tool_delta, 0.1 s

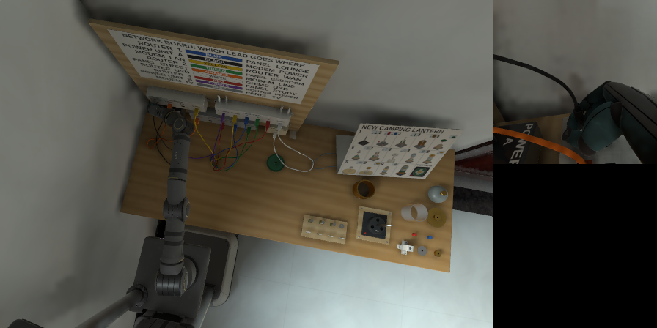R -372 1170 480, -22 72 65, -91 -40 13, 0, tips 15 34 91, 16 41 92, 6 30 64. Base. Camera 1356, 1 98 19, 100 -1 0

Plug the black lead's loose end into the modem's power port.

R499500500500500500501t501504498i501495496m499500504
